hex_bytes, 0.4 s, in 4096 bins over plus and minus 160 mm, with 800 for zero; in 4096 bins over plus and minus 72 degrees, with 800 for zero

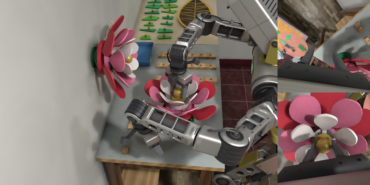R 83 898 927, 0 100 0, 63 0 -78, 51. L -25 873 639, 23 97 8, -36 0 93, 60. Base. Camera 1086, -7 69 72, 100 10 0

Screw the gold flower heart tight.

8007FF8007F5802BBBB81800800800800800800740800800800
